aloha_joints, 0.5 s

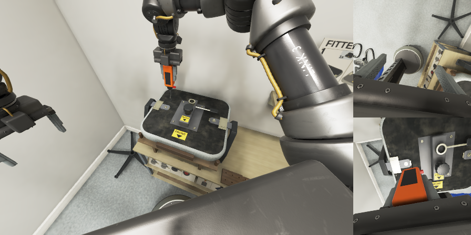R joints 123 1 -127 63 -73 45 0, 622 -116 448, 0 -1 -100, -52 -85 0, 42. L joints 145 38 -126 130 -74 38 -135, 378 315 453, -12 12 -99, 81 -57 -16, 110. Torso joints 811. Base. Head -15 50. Camera 126 -18 752, 62 -17 -77, -26 -97 0
[2.529, 0.666, -2.207, 2.267, -1.294, 0.663, -2.362, 1.00, 2.147, 0.011, -2.220, 1.104, -1.280, 0.790, -0.003, 0.38, 0.811, 0.000, 0.000, 0.000, -0.261, 0.872]

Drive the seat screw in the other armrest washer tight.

[2.530, 0.666, -2.206, 2.270, -1.293, 0.662, -2.359, 1.00, 2.313, 0.334, -2.203, 1.512, -1.281, 0.714, 0.067, 0.29, 0.811, 0.000, 0.000, 0.000, -0.262, 0.872]
